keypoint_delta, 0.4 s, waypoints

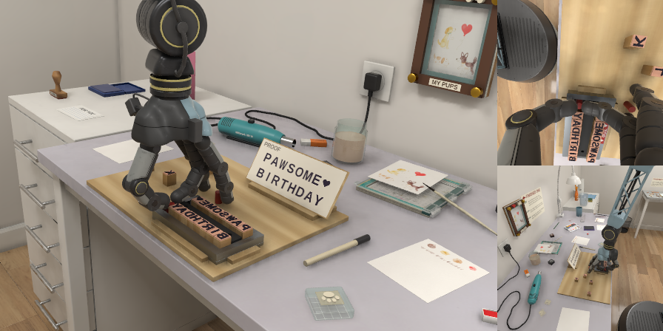R -104 363 713, -1 100 0, 70 1 71, 5, tips 0 -17 159, 30 96 176, 0 12 161, -30 95 176. Base. Camera 399, 2 38 92, 100 -5 0

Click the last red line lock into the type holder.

R500500500494500494505501505t500497500i500520488m500505500r500517491 B500500500
